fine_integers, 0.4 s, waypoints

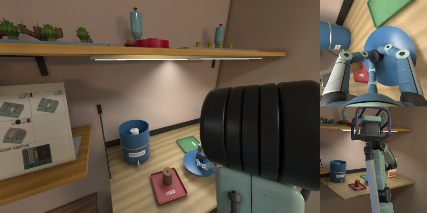R 226 -323 73, 75 -3 -66, -66 1 -75, 20, tips 0 -11 140, 21 6 144, -21 6 144. Base. Head -50 22. Camera 81 139 510, 60 -71 -37, -77 -64 0
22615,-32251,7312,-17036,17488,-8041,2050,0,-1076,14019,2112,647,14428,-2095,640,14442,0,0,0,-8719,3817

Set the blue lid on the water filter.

27122,-30229,14201,-17879,16369,-7531,562,0,241,13202,-1589,-753,11828,1704,-661,11842,11,-4,2,-8712,3819
